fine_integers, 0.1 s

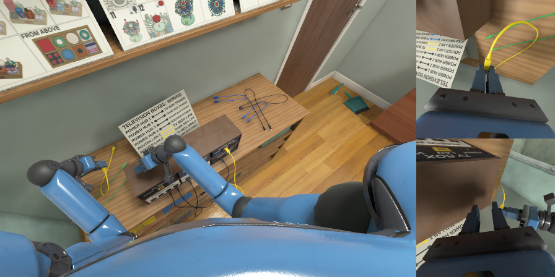R 399 213 226, 4 72 -69, -60 57 56, 29. L 446 386 210, 45 -17 -88, -24 92 -30, 10. Base. Camera 98 -11 873, 52 -9 -85, -17 -99 0
39851,21300,22552,-8170,25195,10601,2930,44647,38574,21000,-4254,26547,-3444,992,0,0,0

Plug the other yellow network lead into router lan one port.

39528,24831,23577,-8276,24806,13402,2930,42769,36966,22514,-7037,25234,-4397,0,-12,-16,-7
